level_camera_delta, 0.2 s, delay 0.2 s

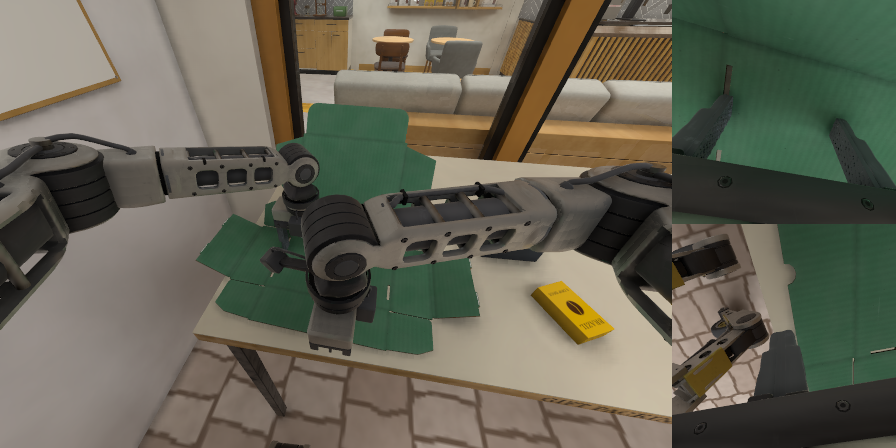R 4 371 169, 1 100 5, 17 -5 98, 0. L -67 429 388, 0 100 0, 98 0 -18, 90. Base. Head 5 43. Camera 444, 0 68 73, 100 0 0

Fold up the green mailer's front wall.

R494544498499504500500 L499514500500500500500 B500500500 E500500
